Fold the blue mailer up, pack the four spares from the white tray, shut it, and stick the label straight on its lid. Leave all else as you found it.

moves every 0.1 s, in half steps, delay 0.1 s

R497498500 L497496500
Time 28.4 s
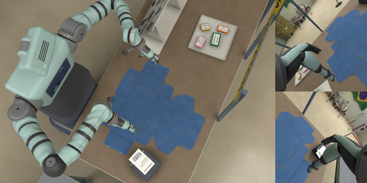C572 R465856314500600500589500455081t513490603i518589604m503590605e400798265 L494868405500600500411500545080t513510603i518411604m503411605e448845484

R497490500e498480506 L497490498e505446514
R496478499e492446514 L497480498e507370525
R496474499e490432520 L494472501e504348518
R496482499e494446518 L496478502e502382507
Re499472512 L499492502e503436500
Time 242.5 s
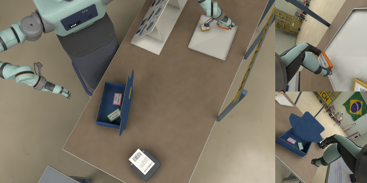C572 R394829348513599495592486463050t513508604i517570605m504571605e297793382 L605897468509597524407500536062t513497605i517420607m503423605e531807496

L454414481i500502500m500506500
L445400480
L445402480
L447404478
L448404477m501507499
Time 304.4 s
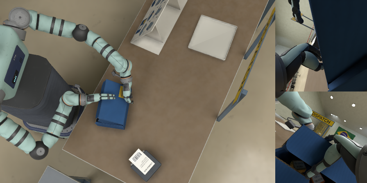C572 R437881358564575517577437487081t514479597i518601597m503603597e358859286 L468894358527593474507525597016t512476605i518446605m503446605e405847438

R494500501500498507500t499503501i500498501m500498501
R497502500501498508500i500498501m500498501
R499504502499498512500i500498501m500498501e510484497 Lt502499500
R499504502498498513500t500502501
R499504502499496514500t500502501i500499501m500499501
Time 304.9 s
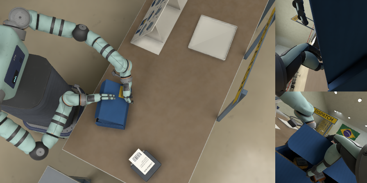C572 R436882358557581517582444489081t513482598i517598598m503600598e360856286 L468894358527593474507525597016t513475605i518446605m503446605e405847438

R499504502500496517500t500502501i500499501m500499501
R499504502501496518500i500499501m500499501
R498504503500496520500t500502502i500498501m500498501
R496504502499496519500t500503502m500498501
R496506502499496519500i500498501e516476499 Lt501500499
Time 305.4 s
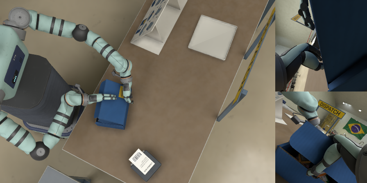C572 R436884359541589519591459492081t513483599i517596599m503598599e362852285 L468894358527593474507525597016t513475605i518446605m503446605e405847438

R499506502499496514500m500499501
Rt500503501i500497501m500498501
Ri500497502
R496498502t499503501
R476490505500500500500
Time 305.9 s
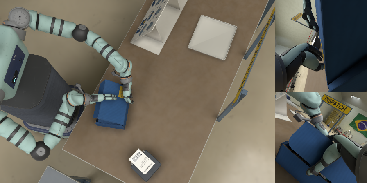C572 R435885359534592520594466494081t513484600i517597600m503598600e364850285 L468894358527593474507525597015t513475604i518446605m503446605e405847438

R451478509i500496501 Lt502501501
R445482512500498510500t499503501i500495502m500496502 Lt501500501
R449496512499496522500e505488496 Lt500500501
R470510510499494529500e514478501
R491522506500492534500t500502501
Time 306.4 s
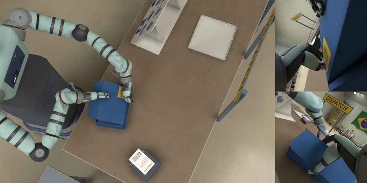C572 R424883361525595520597476496081t512487601i517594601m503597601e363849284 L468894358527593474507525597016t513475605i518446605m503446605e405847438

R501526506501492533500t501502501
R502526504500494527500t501503501i500498501m500498501
R502516501t500504501i500497501m500497501
R499504502499500504500t500505501i500496501m500496501
R499502502500500503500t500505501i500496501m500496502 Lt499500499
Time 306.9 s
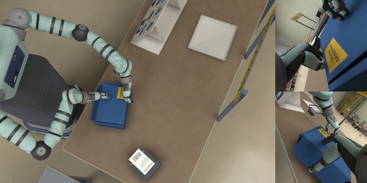C572 R423889362503598521600497500081t513491602i517591602m503595601e366846285 L468894358527593474507525597016t513475605i518446605m503446605e405847438

Rt500505501i500497501m500495502
Rt500504501i500497501
R497502500t500509503i500493503m500490504
Rt500509503i500493503
Rt500509503i500493503m500490504
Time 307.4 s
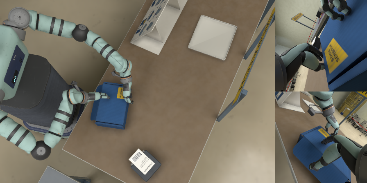C572 R424889362503598521600497500078t513499605i517584605m503595602e366846285 L468894358527593474507525597016t512475604i518446605m503446605e405847438

Rm500490503
Rt500490498i501505499m500491502
Rt500486497i501509498m500491503
R492492501500500493500i501509497m500490503
R490472500500504480500i500504498m500489503
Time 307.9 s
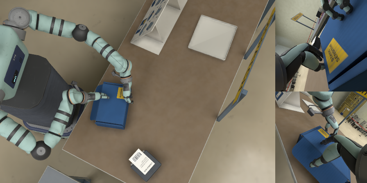C572 R424888362504598521600496500081t513495605i518587605m504592604e366846284 L468894358527593474507525597016t512475604i518446605m503446605e405847438

R490460497501506471500t500496499i500502500m500495502
R487460498501506468500t500499500i499500500m500497501
R487468498500506470500t500495498i500505498m500505499
R488480499502506474500t500497499i500502499m500504499e488516496
R489486502502504477500t500493497i500506497m500511496
